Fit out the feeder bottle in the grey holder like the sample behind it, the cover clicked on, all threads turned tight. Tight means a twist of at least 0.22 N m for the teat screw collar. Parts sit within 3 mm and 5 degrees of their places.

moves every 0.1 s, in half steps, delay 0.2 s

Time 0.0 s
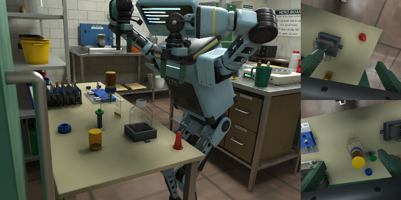C517 R467534560500600499553500415110e451503632 L524555485500600500553500415110e600499476

hold
B500501504
B500503514
B501506529
B501509542
B501511553
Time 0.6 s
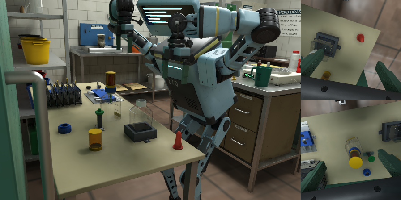C517 R468534556500600499555500417110e451503629 L527555484500600500556500417110e602499476

B501513562
B501514569
B502515572
B502515571
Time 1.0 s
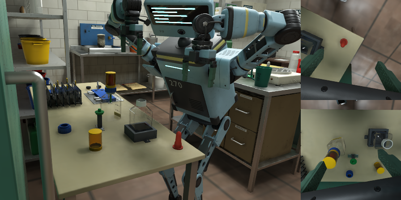C517 R480534535500600499569500427110e451503607 L551555474500600500569500428110e624499479

B501514568
B501513563
B501511555
B501509544
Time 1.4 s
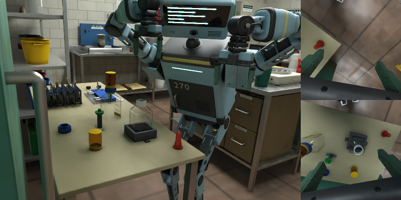C517 R500534512500600500583500444110e455503575 L582555468500600501583500444110e652499488

B501507531
B500504517
hold
hold
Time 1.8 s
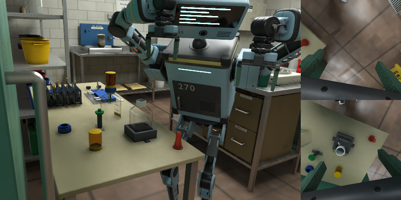C517 R513534501500600500589500454110e462503556 L600555467500600501589500455110e669499498

hold
hold
hold
hold
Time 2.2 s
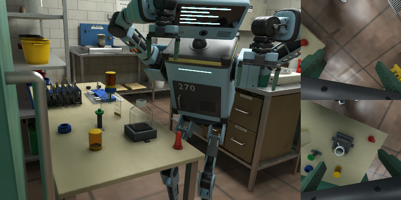C517 R513534502500600499589500455110e463503555 L600555468500600500589500455110e670499499

hold
hold
R482508503500502500460
R461520508500506500460
R439536512500508500460
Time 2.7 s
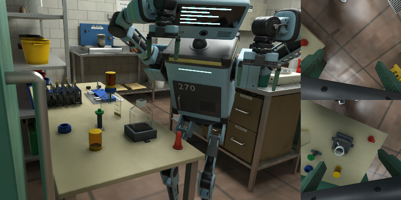C517 R513534502500600499589500455110e463503555 L600555468500600500589500455110e670499499

R424550515500510500460
R417560515500512500464e443538544
R418562517500512500500e448538547
R421564517502512499500e453542544
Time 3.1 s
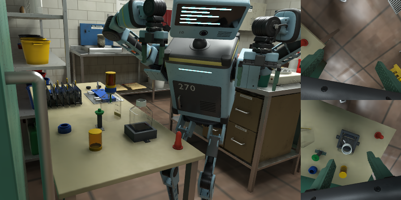C517 R501542504500600499586500449060e453509561 L600555468500600501589500455110e671499499

R422566514500512500500e456544544
R422566514500512500500e462542542
R422566514500512500500e466542545
R424568515500512500500
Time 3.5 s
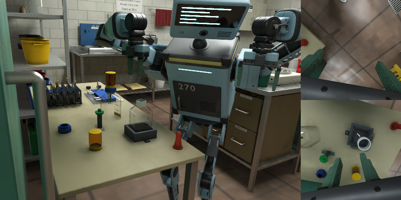C517 R483556507500600499581499441038e442518571 L600555468500600500589500455110e671499499

R424568515500512500500
R424568515500510500500
R424570515501510502500
R426568514501512502500
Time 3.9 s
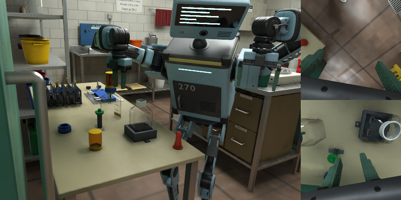C517 R465571511501600500575499434038e435528581 L600555468500600500589500455110e671499499

R429564511500512500500e489524533
R445550510500510500500e493516525
R463532507498506501500
R482516503
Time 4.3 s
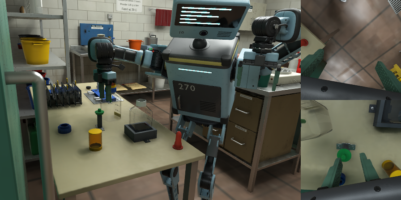C517 R449586514501600500569500428038e432536589 L600555467500600500589500455110e671499499

R496504501
hold
hold
R500518500
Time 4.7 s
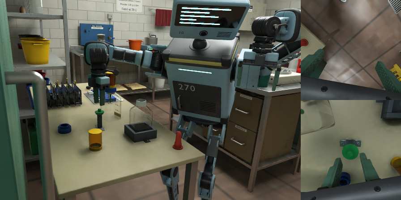C517 R444591515500600500567500426038e431538591 L600555468500600500589500455110e670499499

R501536502
R501540502502502499500
R500534500
R500520500
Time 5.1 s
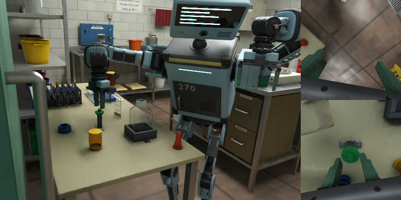C517 R444596515500600500567500426038e431540591 L600555468500600500589500455110e670499499

hold
R500500500
R500500500500500500472
hold
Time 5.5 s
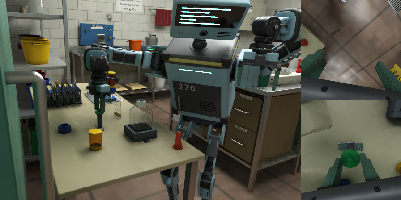C517 R444600515500600500567500426038e430541591 L600555468500600500589500455110e670499499

hold
hold
R500500500500500500496
hold
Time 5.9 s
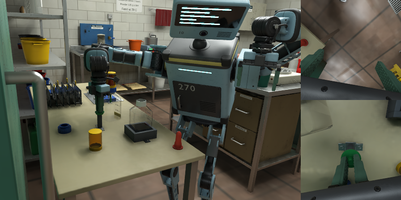C517 R444600515500600500567500426013e430541591 L600555468500600500589500455110e670499499

R500496500500500500496
R500476500
R500450500
R499424498
R502406499e506464495
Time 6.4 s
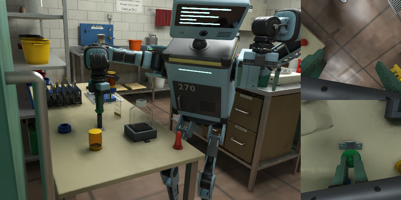C517 R444596515501600500567500426013e431541591 L600555467500600501589500455110e670499499

R514408495e509460489
R529418489501500502500e512460479
R552428483
R573434475
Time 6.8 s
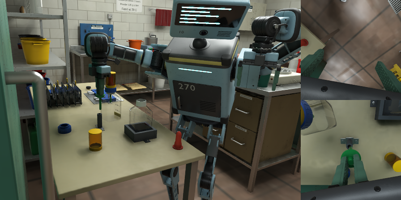C517 R446577514501600500567500426013e432534590 L600555468500600500589500455110e670499499

R588444471
R594454469
R595464468e534462441
R597472467e538462443
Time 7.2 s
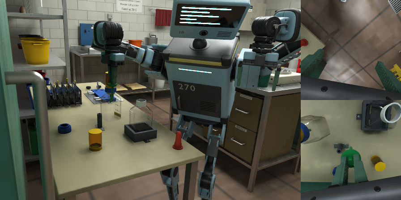C517 R463563509500600501567501426013e436526580 L600555468500600500589500455110e670499499

R597482467e540470442
R593492468e540478442
R571506476e530488456
R544520486
